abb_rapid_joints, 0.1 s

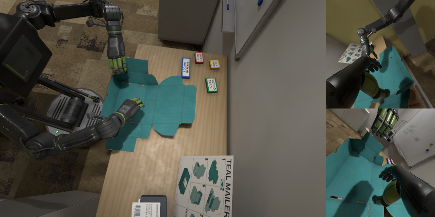R joints 71 24 -46 64 91 -75 -54, 614 -83 899, 17 19 -97, 15 96 22, 58, tips 15 11 124, 21 84 125, 4 84 125, -12 85 122, -28 87 109. L joints 76 40 -50 98 96 -78 -25, 495 102 974, 14 -13 -98, -21 97 -15, 70, tips 15 -4 124, 21 -89 125, 4 -89 125, -13 -90 121, -27 -90 109. Torso joints 293. Base. Camera 792 -352 1689, -5 37 -93, 97 22 4
T_ROB_R: MoveAbsJ [71.0,23.9,-46.0,64.3,91.3,-75.3,-53.8], vmax, fine, tool0;
T_ROB_R: g_MoveTo 57.9;
T_ROB_R: Set_thumb [14.8,11.2,124.2];
T_ROB_R: Set_index [20.8,83.8,125.4];
T_ROB_R: Set_middle [3.9,84.4,125.1];
T_ROB_R: Set_ring [-12.3,84.8,121.7];
T_ROB_R: Set_little [-27.5,86.6,109.1];
T_ROB_L: MoveAbsJ [75.6,40.3,-49.5,97.9,96.3,-77.8,-25.4], vmax, fine, tool0;
T_ROB_L: g_MoveTo 69.7;
T_ROB_L: Set_thumb [15.2,-4.4,124.2];
T_ROB_L: Set_index [21.2,-89.0,125.2];
T_ROB_L: Set_middle [3.9,-89.2,125.1];
T_ROB_L: Set_ring [-12.7,-90.1,121.3];
T_ROB_L: Set_little [-27.2,-89.7,109.0];
Set_torso [293.0];
Set_base [0.0,0.0,0.0];

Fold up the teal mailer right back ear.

T_ROB_R: MoveAbsJ [65.0,28.0,-37.2,61.7,96.7,-66.6,-67.9], vmax, fine, tool0;
T_ROB_R: g_MoveTo 54.6;
T_ROB_R: Set_thumb [15.2,12.2,124.3];
T_ROB_R: Set_index [20.8,81.7,125.5];
T_ROB_R: Set_middle [4.2,81.8,125.0];
T_ROB_R: Set_ring [-12.3,82.9,121.7];
T_ROB_R: Set_little [-27.5,84.6,109.1];
T_ROB_L: MoveAbsJ [79.5,29.7,-54.1,82.5,95.4,-81.5,-25.9], vmax, fine, tool0;
T_ROB_L: Set_thumb [15.7,-5.0,124.2];
T_ROB_L: Set_index [21.2,-88.8,124.9];
T_ROB_L: Set_middle [3.9,-89.4,125.1];
T_ROB_L: Set_ring [-12.7,-90.3,121.3];
T_ROB_L: Set_little [-27.6,-91.4,108.4];
Set_torso [293.8];
Set_base [0.0,-0.1,0.0];
